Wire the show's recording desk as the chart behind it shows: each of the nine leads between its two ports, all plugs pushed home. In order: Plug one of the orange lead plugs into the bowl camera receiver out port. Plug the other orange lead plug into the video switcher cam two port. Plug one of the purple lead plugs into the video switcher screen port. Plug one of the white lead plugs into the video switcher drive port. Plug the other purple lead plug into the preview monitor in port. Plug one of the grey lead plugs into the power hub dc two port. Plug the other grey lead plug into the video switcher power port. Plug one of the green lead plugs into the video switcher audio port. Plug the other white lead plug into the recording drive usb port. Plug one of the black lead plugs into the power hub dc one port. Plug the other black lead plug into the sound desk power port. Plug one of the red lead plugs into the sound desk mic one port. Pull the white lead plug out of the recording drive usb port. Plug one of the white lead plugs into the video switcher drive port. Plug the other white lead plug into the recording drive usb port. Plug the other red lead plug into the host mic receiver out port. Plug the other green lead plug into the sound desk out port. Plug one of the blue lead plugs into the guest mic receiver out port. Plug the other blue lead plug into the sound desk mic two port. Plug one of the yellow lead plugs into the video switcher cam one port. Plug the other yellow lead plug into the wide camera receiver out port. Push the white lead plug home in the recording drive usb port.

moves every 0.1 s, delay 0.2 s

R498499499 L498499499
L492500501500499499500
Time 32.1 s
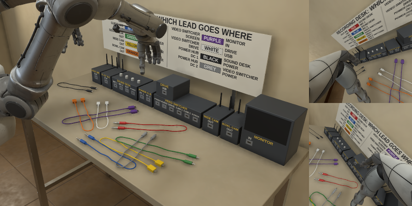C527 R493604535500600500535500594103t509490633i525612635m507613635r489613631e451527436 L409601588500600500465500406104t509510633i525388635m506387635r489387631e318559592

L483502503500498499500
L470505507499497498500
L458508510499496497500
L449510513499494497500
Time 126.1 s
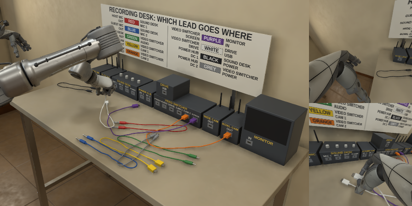C527 R444665600494590542599500513003t518537622i519565622m507549567r489547560e458573510 L323629657542591498494500400104t509510633i525388635m506387635r489387631e220566603

R543483472499519500500t503520492
R543487472500519500500t503520492i504482491
R543491473500519500500t503520492
R542496474499520499500t502519492i501481490
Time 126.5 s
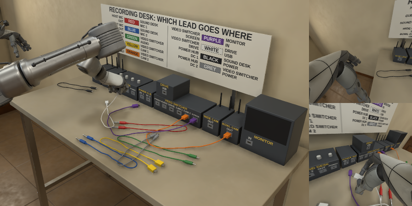C527 R462657589505591542599501486003t518537622i519565623m507549567r489547560e462570500 L323629657542591498494500400104t509510633i525388635m506387635r489387631e220566603

R542501474499520499500t502517493i494484491
R542508475500519500500t503515494i493486493e504507494
R542513475500519500500t503514495i496486493
R542516475500519500500t503509497i502492497
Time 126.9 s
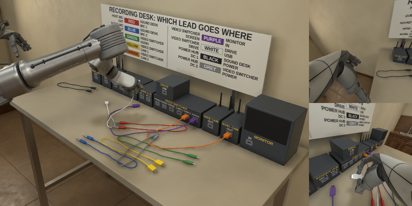C527 R480657578517591539591500459003t518538622i521565623m507549567r489547560e464571495 L323629657542591498494500400104t509510633i525388635m506387635r489387631e220566603

R542518476500518500500t503510496i500491496
R540522482499516499500t503512495i501489495
R537524490499514499500t503510496i501491496
R530525502500509499500t503512496i502489495
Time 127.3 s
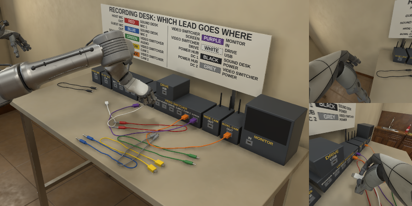C527 R498664569525591533578501437003t518537622i519565623m507549567r489547560e466578494 L323629657542591498494500400104t509510633i525388635m506387635r489387631e220566603

R523523511t503514495i502487494
R516518514t503516494i502485493
R511512512t503518492i503483491
R507506509t504520491i504481490
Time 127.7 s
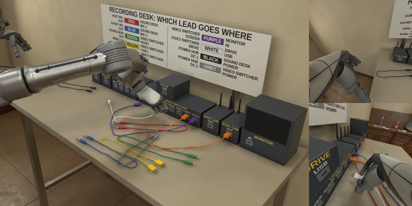C527 R510675570529591529570500429003t518537622i518565623m507549567r489547560e466587501 L323629658542591498494500400104t509510633i525388635m506387635r489387631e220566603

R505504506i504482490
R504502504t503515494i503486493
R503500502t503509497i501492497
Rt502508498
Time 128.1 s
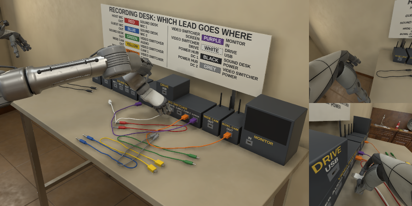C527 R513678574530591529570500429003t518538621i521565623m507549567r489547560e465590504 L323629657542591498494500400104t509510633i525388635m506387635r489387631e220566602

Rt503509498
Rt503509497
hold
hold
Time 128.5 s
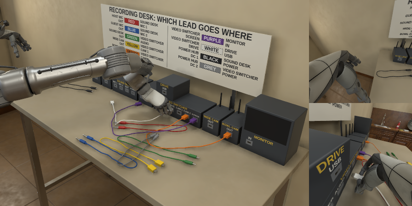C527 R514678575530591530571500429003t518537622i519565624m507549567r489547560e465590504 L323629657542591498494500400104t509510633i525388635m506387635r489387631e220566603

R502499501500499501500
R505499504499497501500
R506499505499497501500
R505499505
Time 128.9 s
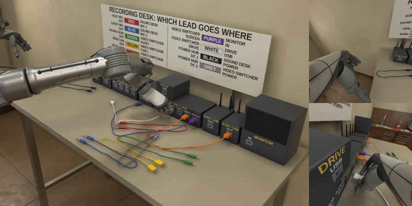C527 R515678576528591530572500430003t518537622i519565624m507549567r489547560e465591505 L323629657542591498494500400104t509510633i525388635m506387635r489387631e220566603

R504499503
R503499502
Ri501490496
Rt503512496i502488495
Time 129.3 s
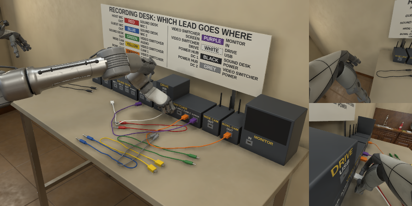C527 R516677577527592529573500431003t518537622i519565624m507549567r489547560e464592506 L323629657542591498494500400104t509510633i525388635m506387635r489387631e220566603

Rt503514495i503487494
Rt503516494i503485492
R501500500t503519492i503482490
R503500502501499499500t503520492i503481490
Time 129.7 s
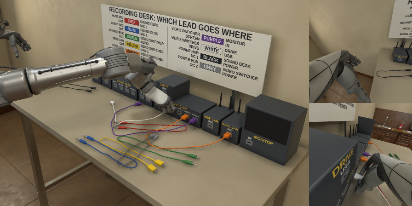C527 R516677577528591529573500431003t518538622i519565623m507549567r489547560e464592506 L323629657542591498494500400104t509510633i525388635m506387635r489387631e220566603

R505500503
R506500504501499499500t503520491
R505500504
R504500503
